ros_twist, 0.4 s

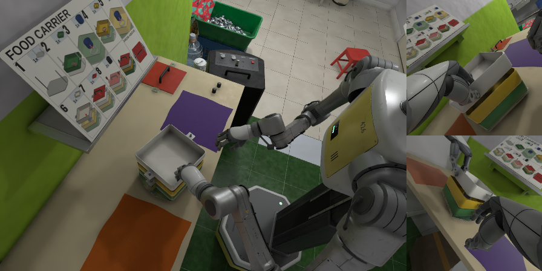R 433 -38 923, 27 13 -95, 86 41 30, 49, tips 13 18 135, 25 83 135, 6 83 136, -12 84 132. L 543 182 973, 31 -15 -94, -78 52 -35, 0, tips 18 -46 133, 25 -60 136, 6 -56 135, -11 -53 131. Base. Camera 466 534 1817, 8 -55 -83, -93 -33 14

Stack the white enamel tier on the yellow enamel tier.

right_twist: {linear: {x: 0.000, y: 0.000, z: 0.000}, angular: {x: 0.00, y: 0.00, z: 0.00}}
right_gripper: {position: 0.049}
right_thumb: {thumb_x: 0.000, thumb_y: 0.000, thumb_z: 0.000}
right_index: {index_x: 0.000, index_y: 0.000, index_z: 0.000}
right_middle: {middle_x: 0.000, middle_y: 0.000, middle_z: 0.000}
right_ring: {ring_x: 0.000, ring_y: 0.000, ring_z: 0.000}
left_twist: {linear: {x: 0.000, y: -0.002, z: -0.027}, angular: {x: 0.00, y: 0.00, z: 0.00}}
left_gripper: {position: 0.000}
left_thumb: {thumb_x: -0.002, thumb_y: 0.000, thumb_z: 0.000}
left_index: {index_x: 0.000, index_y: 0.000, index_z: 0.000}
left_middle: {middle_x: 0.000, middle_y: 0.001, middle_z: -0.001}
left_ring: {ring_x: 0.000, ring_y: 0.000, ring_z: 0.000}
cmd_vel: {linear: {x: 0.000, y: 0.000}, angular: {z: 0.000}}
